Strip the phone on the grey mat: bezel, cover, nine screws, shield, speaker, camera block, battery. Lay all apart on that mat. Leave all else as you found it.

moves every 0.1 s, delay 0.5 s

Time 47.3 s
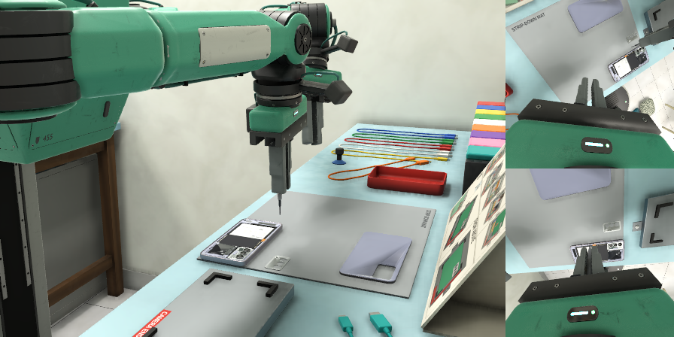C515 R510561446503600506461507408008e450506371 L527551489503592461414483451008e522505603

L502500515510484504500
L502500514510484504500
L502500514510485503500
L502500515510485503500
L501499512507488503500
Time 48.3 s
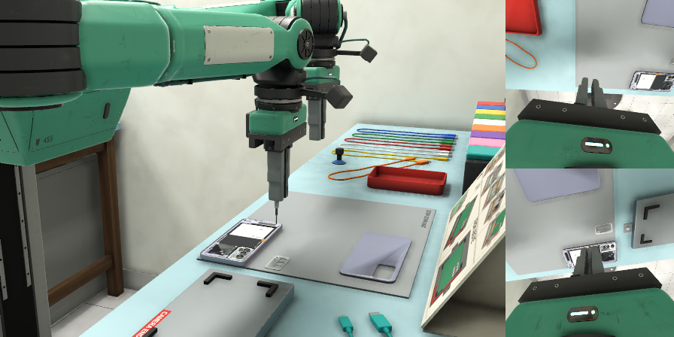C515 R509562444500600500461500408008e451504372 L531553504501600497456498410008e523498598

hold
R499500501
hold
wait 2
R499500500500523500500
R499501500500546500500
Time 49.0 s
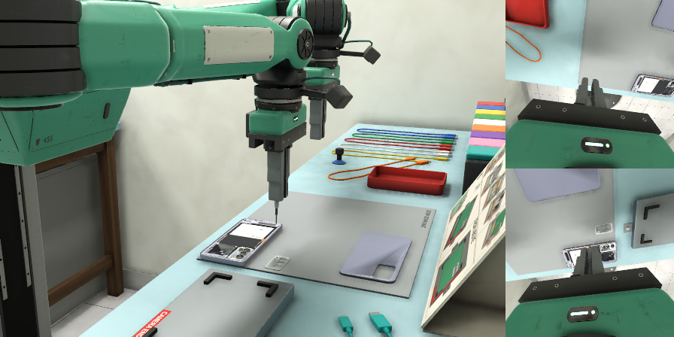C515 R509562444500600500461500408008e451504372 L531552506499600500461500408008e524498598

R499504500500557500500
R499505500500558500500
R499507500500558500500e502502502
R499508500500558499500e501502501 Le500497500
R499508501500558499500e501503501
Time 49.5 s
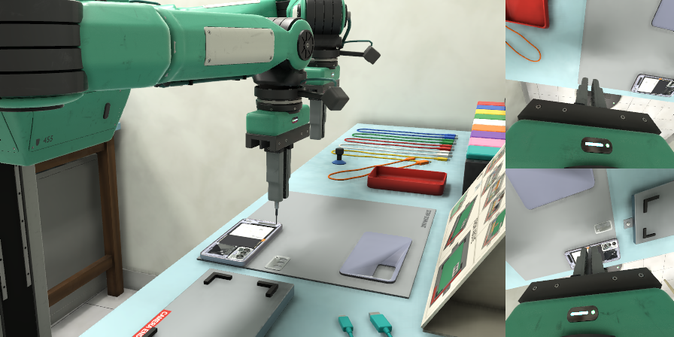C515 R509563444500600500443500418008e451504372 L531552506499600500461500408008e524498598

R499508501501558499500
R499508500501558500500
R499507500500558500500
R499504500500558500500
R499502500500558500500
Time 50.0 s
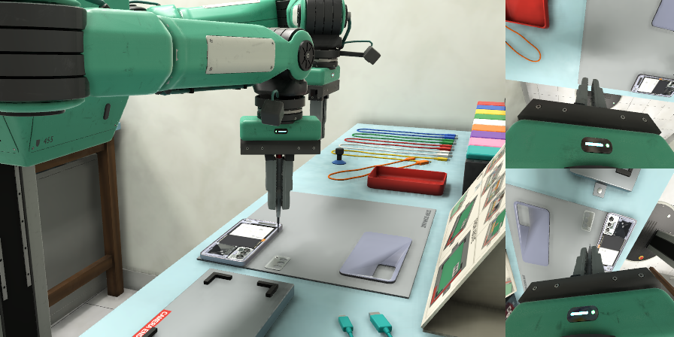C515 R509567444500600499400500508008e452505372 L531552506500600500461500408008e524497598

R499501500500558500500
R499500500500558500500e501499501
R499499500500558500500
R499499500500558500500
R499500500500558500500
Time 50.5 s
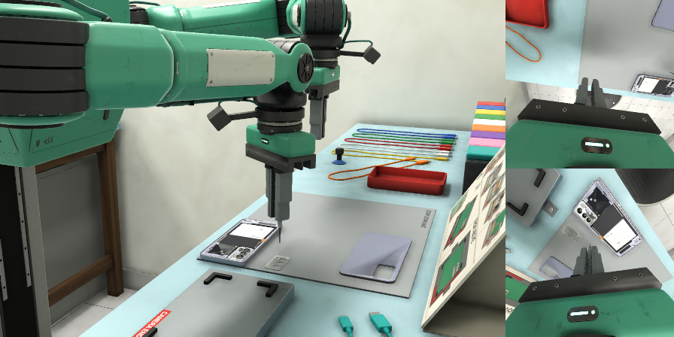C515 R509570444500600500456500590008e452508372 L531552506499600500461500408008e523497598

R499499500500558500500
R499499500500559500500
R498499500500559500500e501498500
R499499500500558500500
R499498500500554500500
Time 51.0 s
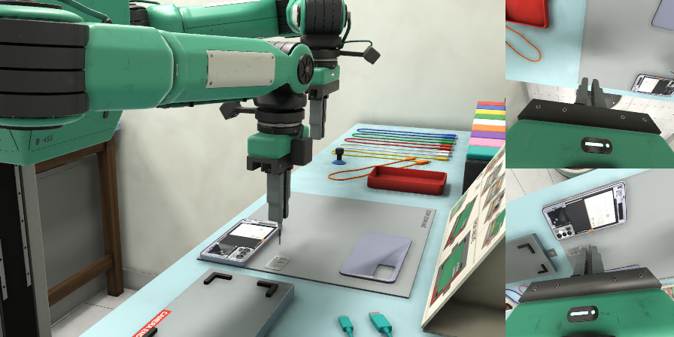C515 R509571444500600500547500588008e452508372 L531552506499600500461500408008e524496598

R499499500500535500500
R499500500500514500500
hold
R499499500
hold
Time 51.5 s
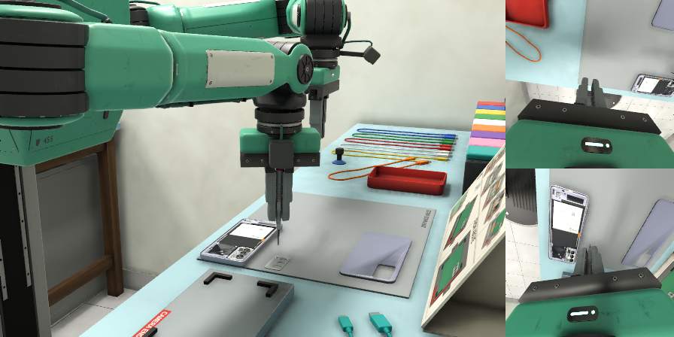C515 R509571444500600500600500494008e452508372 L531552506499600500461500408008e524497598

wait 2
R495498498
R490496496
R483494493500499500500
R478493490500498500500
R474494488
R472496487500499500500
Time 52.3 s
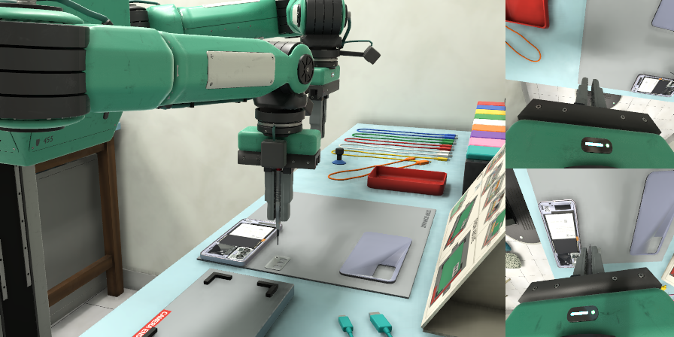C515 R509571444500600500596500473008e452508372 L531552506499600500461500408008e524497598

R473498487500499500500
R476500489
R481501492500499500500
R487501495
R493500497500499501500
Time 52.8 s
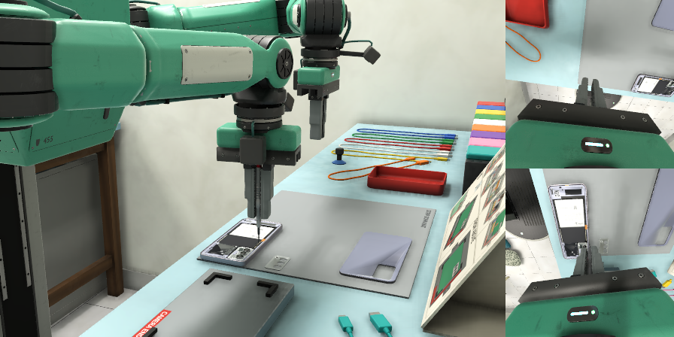C515 R501568440500600500597500475008e445507366 L531552506499600500461500408008e524497598

hold
hold
hold
hold
hold
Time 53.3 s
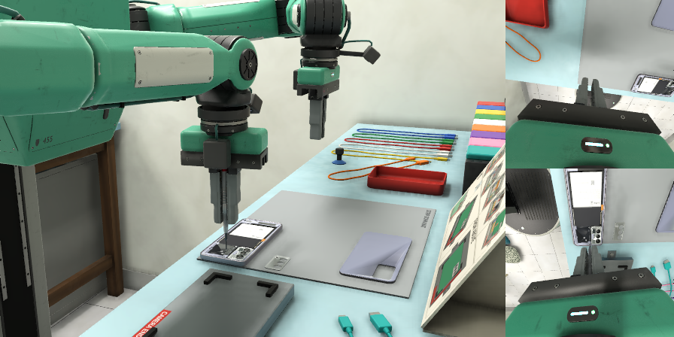C515 R490568435501600500597499476008e436508360 L531552506499600500461500408008e524497598

hold
R499500500
R500502500
R500503500
R499503500
R499502500
R499503500
R499503500
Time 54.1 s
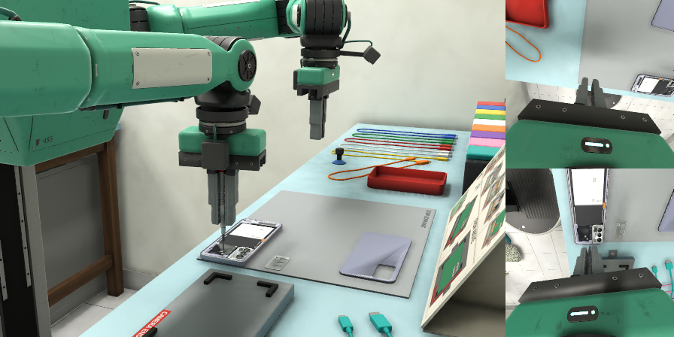C515 R490569435500600500597500477008e436508360 L531552506499600500461500408008e524497598

R499502500
R499502500
hold
hold
R499499500
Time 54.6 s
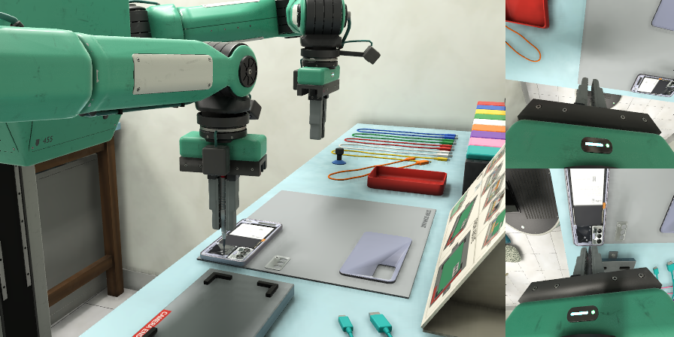C515 R490570435500600500597500477008e436509360 L531552506499600500461500408008e524497598

R499497500
R499498500
R499502500
R498510499
R497516498
R497517498
R497517498500496501500e500505500
R497517498500476501500e499504499
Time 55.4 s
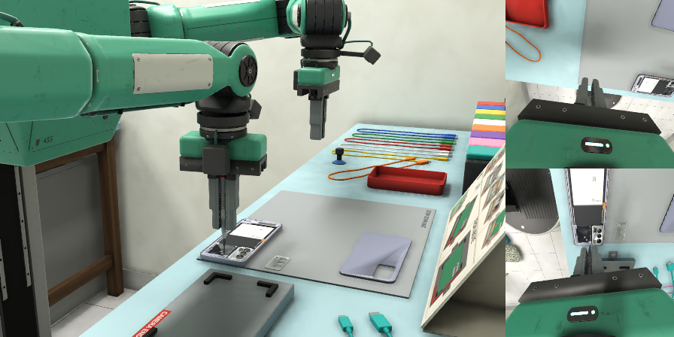C515 R490570435500600500597500477008e436509360 L531552506499600500461500408008e524497598

R497517498500454501500e500504500
R496517498500441501500e500507501
R497517498499438501500e501507501
R497517498499438501500e501504500 L500499499
R497517497499439501500e500503500
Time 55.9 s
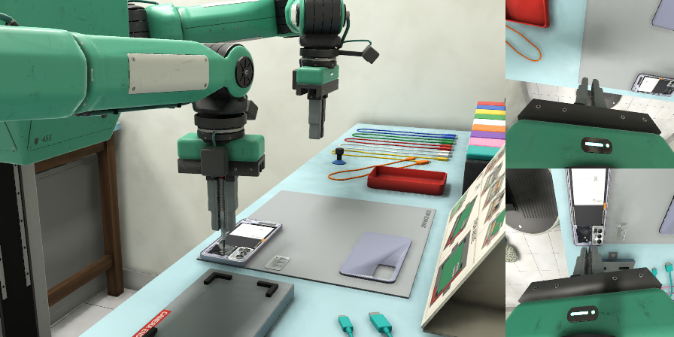C515 R490571435501600500598499482008e435509360 L530552506500600500461500408008e524497597

R497517497499439501500
R498517497500438501500
R498515497500438501500
R499513497500438501500e500504499
R499511498499438500500e502501502
